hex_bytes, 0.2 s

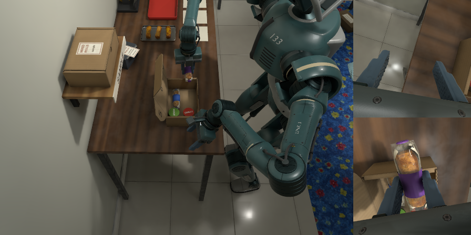R 34 956 859, 0 100 0, 99 0 10, 30. L 41 932 501, -47 88 -3, -7 0 100, 68. Base. Camera 1078, -1 84 54, 100 2 0

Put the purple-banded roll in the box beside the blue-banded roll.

7497B482B80D7FC8E9C37800800800800800800617800800800
